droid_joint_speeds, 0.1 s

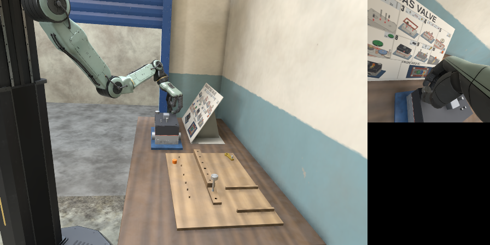R joints -72 35 72 -38 -102 78, 394 555 942, 1 0 -100, 96 -29 1, 15, tips 20 38 148, 30 71 150, 8 73 149, -13 52 67. Torso joints 703. Base. Camera 748 -782 1343, -20 92 -32, 97 23 7

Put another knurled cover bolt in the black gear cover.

[0.01, 0.52, -0.98, 0.08, -0.44, 1.33, 1.00, 0.000, 0.000, 0.000, 0.000, 0.000, 0.000, 0.000, 0.000, 0.000, 0.000, 0.000, 0.000, 0.000, 0.000, 0.000, 0.00]
